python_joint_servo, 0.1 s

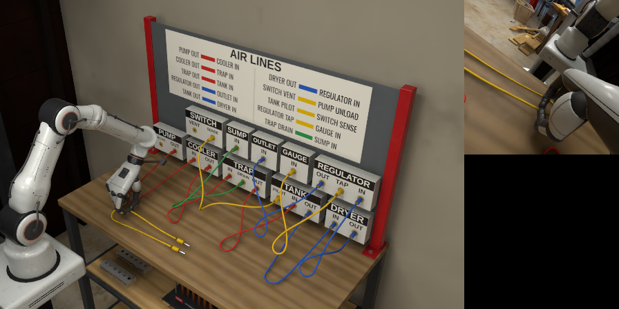R joints -1 29 102 -33 105 148, 469 -13 22, 0 -1 -100, -100 -2 0, 0, tips 24 56 156, 26 75 158, 9 64 89, -14 61 79, -31 59 72. Torso joints 439. Base. Camera -508 -1279 1251, 67 52 -53, 62 -79 0
arm.servo_j([-0.026, 0.502, 1.776, -0.582, 1.827, 2.581])
arm.gripper.move(0.000)
arm.move_thumb(0.024, 0.056, 0.156)
arm.move_index(0.026, 0.075, 0.158)
arm.move_middle(0.009, 0.064, 0.089)
arm.move_ring(-0.014, 0.061, 0.079)
arm.move_little(-0.031, 0.059, 0.072)
torso.move(0.439)
base.move(0.000, 0.000, 0.000)

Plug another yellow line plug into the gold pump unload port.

arm.servo_j([-0.093, 0.519, 1.758, -0.528, 1.822, 2.627])
arm.move_thumb(0.026, 0.067, 0.150)
arm.move_index(0.029, 0.064, 0.152)
arm.move_middle(0.009, 0.063, 0.090)
arm.move_ring(-0.015, 0.061, 0.080)
arm.move_little(-0.030, 0.059, 0.072)
